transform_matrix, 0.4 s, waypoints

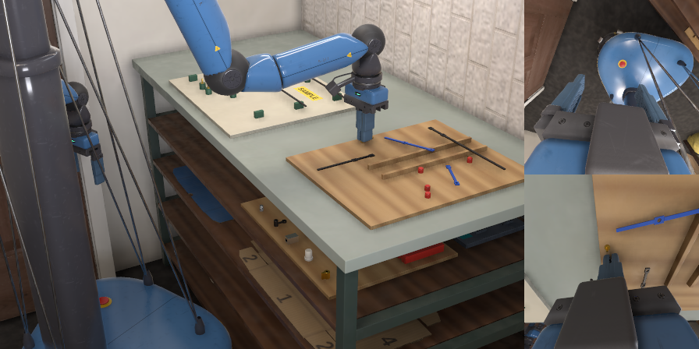R 439 -469 807, 0 0 -100, -27 -96 0, 2. L 150 216 628, 0 0 -100, 0 -100 0, 94. Base. Camera -894 -1244 1508, 69 56 -46, 62 -79 -4
right matrix: 0.962 -0.275 -0.001 0.439 -0.275 -0.962 0.000 -0.469 -0.001 0.000 -1.000 0.807; gripper: 0.002
left matrix: 1.000 0.000 0.000 0.150 0.000 -1.000 0.000 0.216 0.000 0.000 -1.000 0.628; gripper: 0.094
base: 0.000 0.000 0.000

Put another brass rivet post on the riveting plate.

right matrix: 0.961 -0.276 -0.001 0.441 -0.276 -0.961 -0.002 -0.461 0.000 0.002 -1.000 0.836; gripper: 0.001
left matrix: 1.000 0.000 0.000 0.150 0.000 -1.000 0.000 0.216 0.000 0.000 -1.000 0.629
